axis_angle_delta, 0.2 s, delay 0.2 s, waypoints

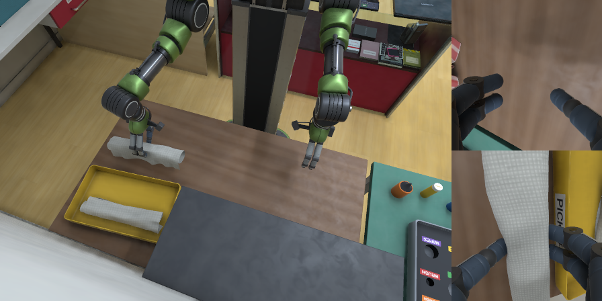R 410 -301 92, 33 2 -94, 94 4 33, 36, tips 0 -27 145, 12 27 147, -12 27 147. L 300 246 97, 44 0 -90, -90 1 -44, 49, tips 0 34 145, 12 -33 146, -12 -33 147. Base. Camera 763 120 902, -45 -16 -88, -29 96 -2

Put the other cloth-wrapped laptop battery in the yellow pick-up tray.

right position: 3.0 -1.0 -1.4; rotation: -0.28 -0.93 0.24 0.6; gripper: 2.2; thumb: 0.0 1.8 -0.5; index: 0.0 -1.5 -0.4; middle: 0.0 -1.4 -0.4
left position: 0.0 0.0 0.0; gripper: 5.0; thumb: 0.0 0.0 0.0; index: 0.0 0.0 0.0
base: 0.0 0.0 0.0
